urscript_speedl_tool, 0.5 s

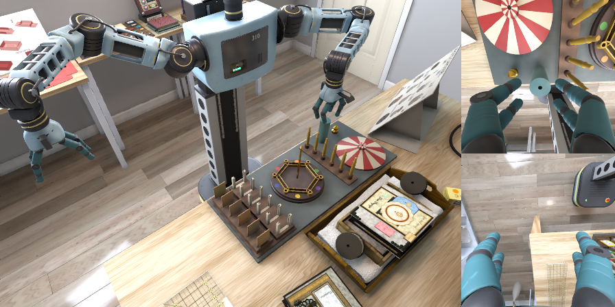R -488 544 538, 0 100 0, 84 0 55, 112, tips 19 -66 131, 19 66 131, -19 66 131, -19 -66 131. L 323 725 904, 0 100 0, -84 0 -55, 50, tips 19 33 131, 19 -33 131, -19 -33 131, -19 33 131. Base. Camera 870, -5 71 70, 100 7 0

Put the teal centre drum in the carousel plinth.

speedl(in_tool([0.000, 0.000, 0.000, 0.00, 0.00, 0.00]), a=5) # right
rq_move(0) # right
set_thumb([0.000, 0.000, 0.000]) # right
set_index([0.000, 0.000, 0.000]) # right
set_middle([0.000, 0.000, 0.000]) # right
set_ring([0.000, 0.000, 0.000]) # right
speedl(in_tool([-0.003, 0.007, 0.060, 0.00, 0.00, 0.00]), a=5) # left
rq_move(167) # left
set_thumb([0.000, -0.014, 0.000]) # left
set_index([0.000, 0.015, -0.001]) # left
set_middle([0.000, 0.015, -0.001]) # left
set_ring([0.000, -0.013, -0.001]) # left
set_base([0.000, 0.000, 0.000])
